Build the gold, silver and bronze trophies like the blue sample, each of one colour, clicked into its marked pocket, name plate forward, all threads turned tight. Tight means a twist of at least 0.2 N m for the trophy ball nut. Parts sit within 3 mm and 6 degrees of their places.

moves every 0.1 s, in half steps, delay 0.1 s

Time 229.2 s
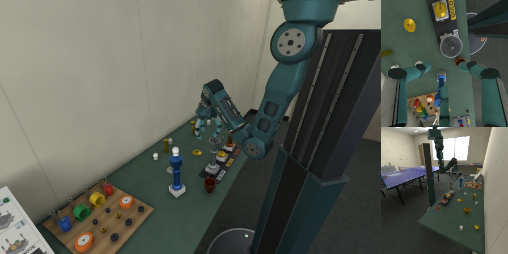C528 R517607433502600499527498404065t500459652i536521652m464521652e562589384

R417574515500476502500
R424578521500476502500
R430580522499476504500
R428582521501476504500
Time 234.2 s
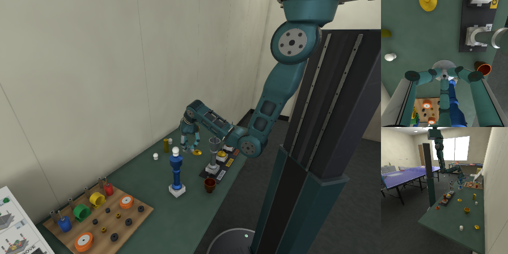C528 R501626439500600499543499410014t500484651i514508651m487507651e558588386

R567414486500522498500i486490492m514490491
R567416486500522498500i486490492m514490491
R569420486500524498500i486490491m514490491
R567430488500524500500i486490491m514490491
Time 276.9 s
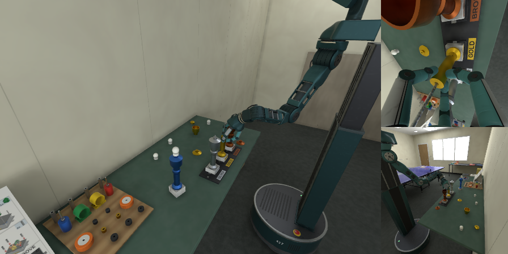C528 R551635465459591507532521408022t500476652i510506648m481511652e638598476

R502520500t499516493i498493498m516482489
Rt499517492i497492497m516482489
Rt499517492i497492497m516482489
Rt499516493i498492497m516482489
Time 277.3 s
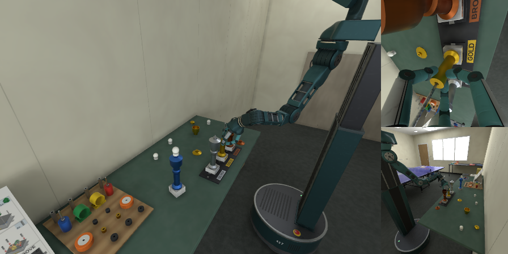C528 R552639465458591507532521408022t500476652i510506648m481511652e639599476

Rt499516493i497494497m517484489
Rt499508497i499497499m508492496
Rt500499500i500500501m500500501
Ri501501500m499500500
Rt500499500i502501500m499501500
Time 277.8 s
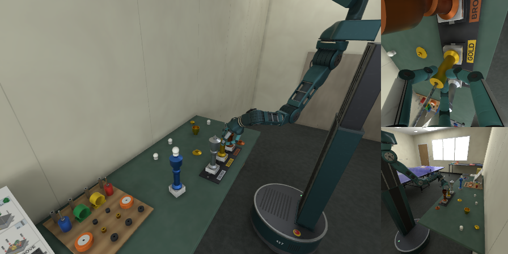C528 R552639465458591507532521408024t500474652i510506648m479512653e639599476

Rt500499500i502501500m499501499
Rt500497499i503502500m498501499
Rt500492500i513507503m493504500
Ri514508503
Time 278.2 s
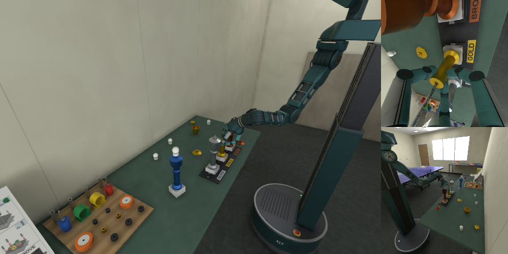C528 R552639465458591507532521408030t500472652i513507648m477513652e639599476

Rt500496501i512507503
Rt500500501i507504502
R512498498i504502501
R533494495
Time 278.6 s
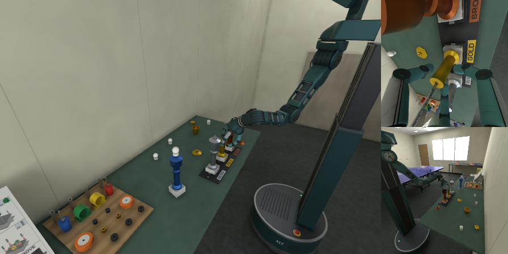C528 R552638465458591507532521408048t500467653i527515652m472516652e639599476

R550490494
R558488493i501501500
R550484494498502502500
R533478495495504505500
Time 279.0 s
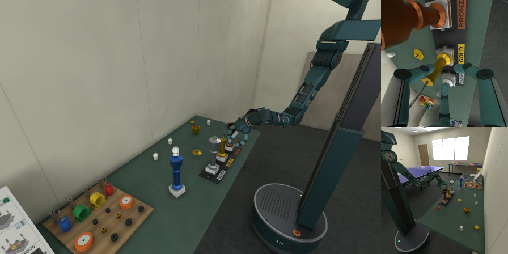C528 R562636463458591506532521408049t500467653i528516652m471517652e645603477

R518460503492508511500
R513440510488512514500
R509418522483516520500
R503406533479518521500
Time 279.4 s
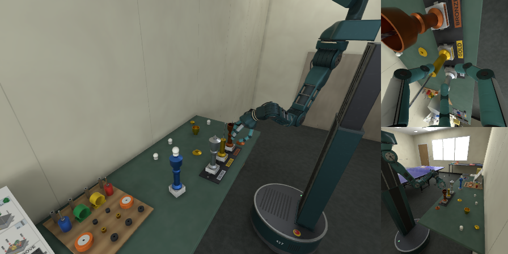C528 R566626464450587503524517404049t500467653i529516652m471517652e649605478

R498402540478518523500
R489400543478520523500
R481402544481520521500
R475404543481518521500
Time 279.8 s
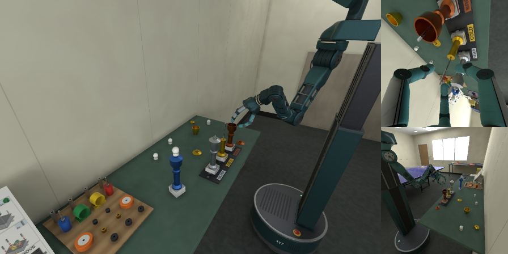C528 R564602473435576497507502400049t500467653i529516652m471517652e645604480

R473408542481518521500
R474414540481516519500
R477428533483514516500
R484446526488510512500
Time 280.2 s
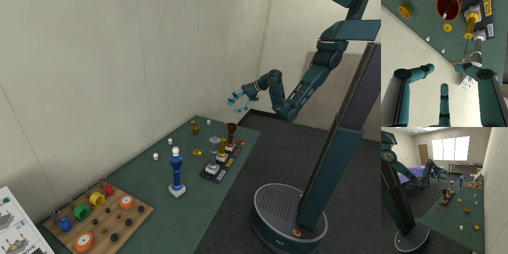C528 R559586481426567496497490401049t500467653i529516652m471517652e638600481

R490468515495506507500
hold
R500498500
hold
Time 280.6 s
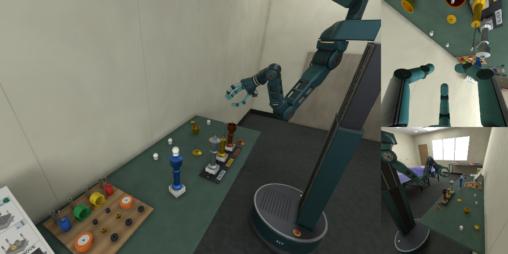C528 R557580483423563496494486401049t500467653i529516652m471517652e633597481

hold
B503500500
B512500500
B525500500
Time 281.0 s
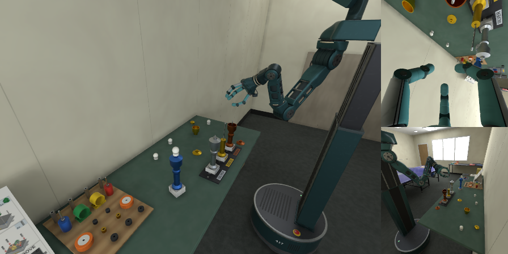C528 R557580483423563496494486401049t500467653i529516652m471517652e633597481

R493502505498500500500 B538500500
B549500500
B557500499
B563500499
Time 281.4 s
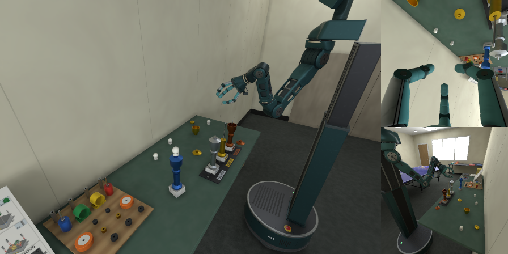C528 R542580493423563496494486401049t500467653i529516652m471517652e621597489

B566500499
B567500500
B565500500
B561500500
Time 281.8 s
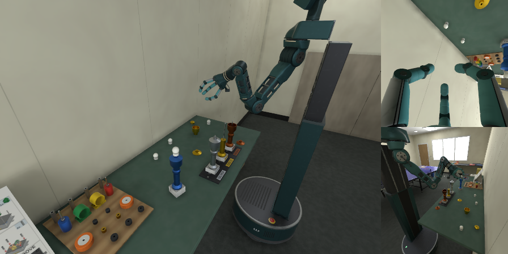C528 R519580508423563496494486401049t500467653i529516652m471517652e599597504

B554500499
B545500499
B534500500
B521500500
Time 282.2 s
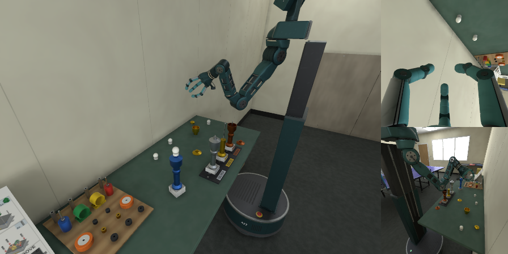C528 R500581521423564496493485401049t500467653i529516652m471517652e579597517

B509500500
hold
hold
hold
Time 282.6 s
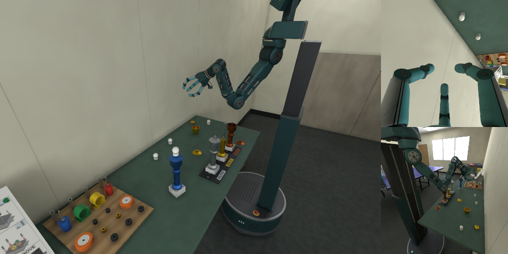C528 R498580522423563496493486401049t500467653i529516652m471517652e575597520

hold
hold
hold
hold
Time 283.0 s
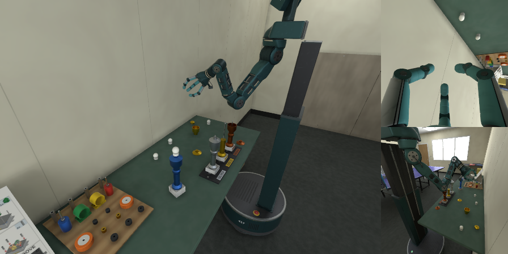C528 R498580523423563496493485401049t500467653i529516652m471517652e575597520

hold
R502514514501500494500
R501534531502500488500
R501554549503498482500
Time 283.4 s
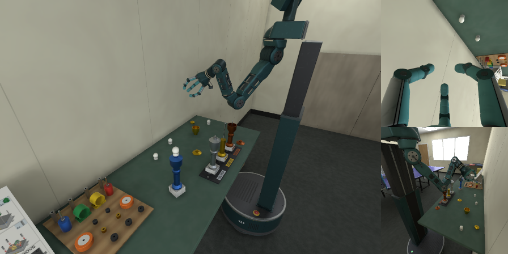C528 R498582524424565496493486401049t500467653i529516652m471517652e575597521

R501564561504498476500
R504572567504498472500
R505576572504498472500
R507576572504498472500
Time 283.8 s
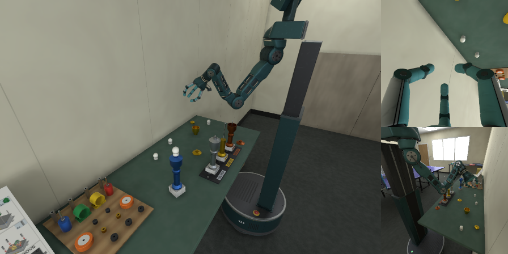C528 R499596537437577497493490401049t500467653i529516652m471517652e576600529

R507578572504498472500
R505576572504498474500
R507578572502498474500
R507578572502498472500
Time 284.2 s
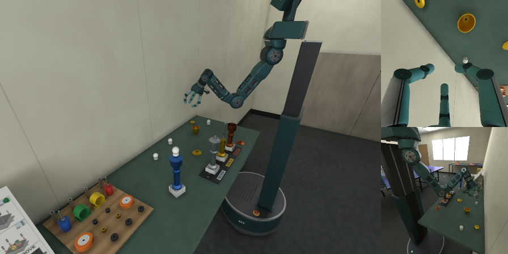C528 R501613552453588498493494400049t500467653i529516652m471517652e578602537

R507576572504496472500
R507576572504496474500
R509576570502498474500
R509576572502498474500
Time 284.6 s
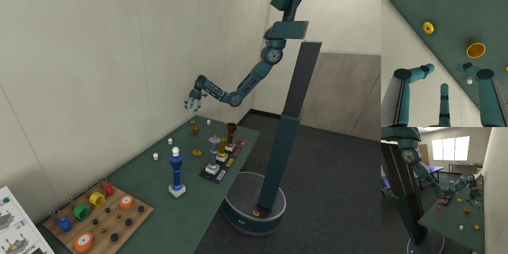C528 R503630567472596498495497400049t500467653i529516652m471517652e578601544

R509576572504496474500
R510576568504496476500
R511572562504496476500
R508560550501496480500
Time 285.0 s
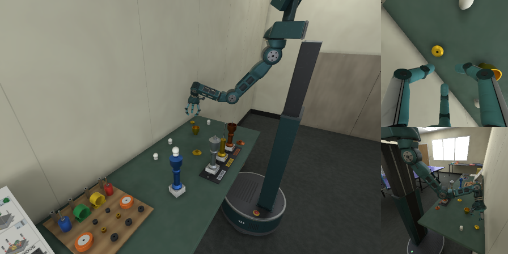C528 R506646582491600499497499400049t500467653i529516652m471517652e575599550

R505548535500498486500
R503538519501498492500
R501530506
R500520500
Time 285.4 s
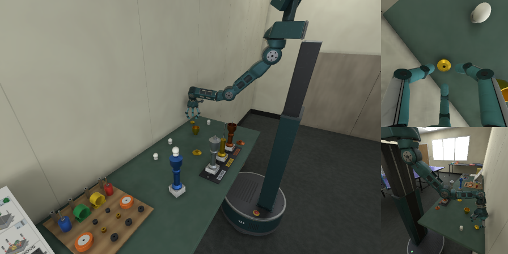C528 R507656588500600499499499400049t500467653i529516652m471517652e570594554

R500510500
hold
hold
hold
R500512500
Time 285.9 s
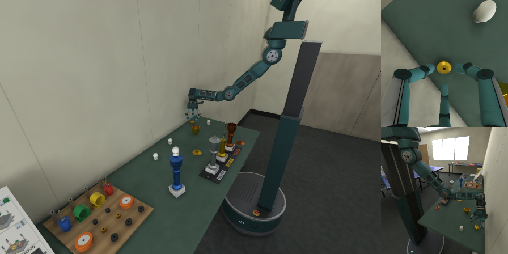C528 R507658589500600500499500400049t500467653i529516652m471517652e570594554

R500526500
R500534500
R498534500
R498530500
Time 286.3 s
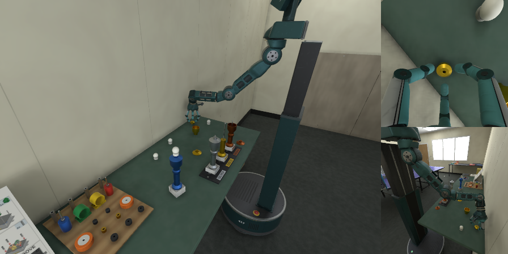C528 R507662589500600500499500400049t500467653i529516652m471517652e569594554

R500522500
R500512500
hold
hold
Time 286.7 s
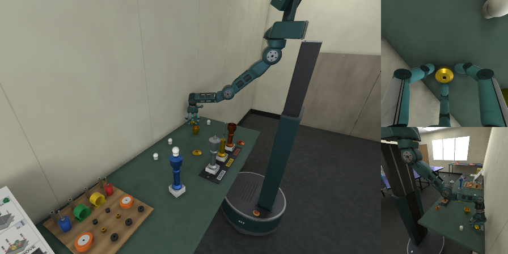C528 R507667589500600500499500400049t500467653i529516652m471517652e568592555

hold
R502500500500502500500t500507499i496498500m505497500
Rt500512499i491495500m510494500
R500500500t500503500i495497500m504497500
Rt500504499i494497498m506497498
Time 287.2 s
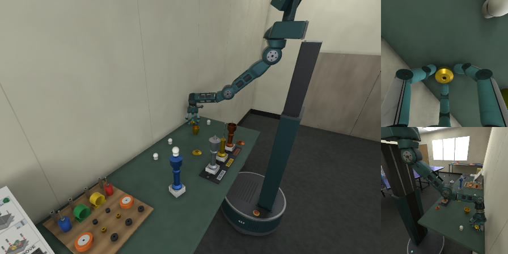C528 R507667589500600500498500400040t500473652i525515652m475514653e568592554

Rt500508497i490494496m511494495
Rt500513495i485492493m516491492
Rt500510496i490494495m512493494
Rm511494495
